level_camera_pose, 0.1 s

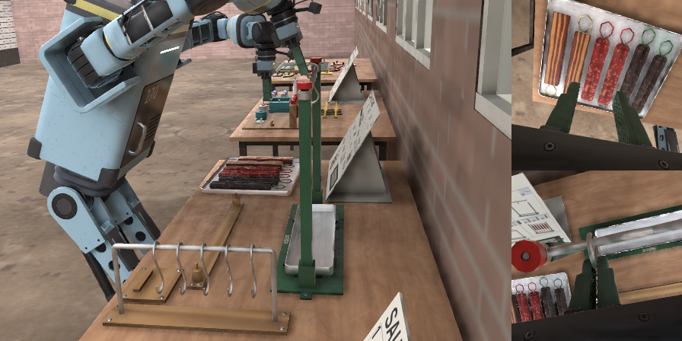R 116 171 1444, 34 94 -5, -14 0 -99, 4. L 28 303 1861, 0 100 1, -15 1 -99, 40. Base. Camera 576, -1 29 96, 100 4 0
R529543611534594495486500401004 L507576715500600501485501401040 B500500500

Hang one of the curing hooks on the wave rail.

R530546611534594495486500401000
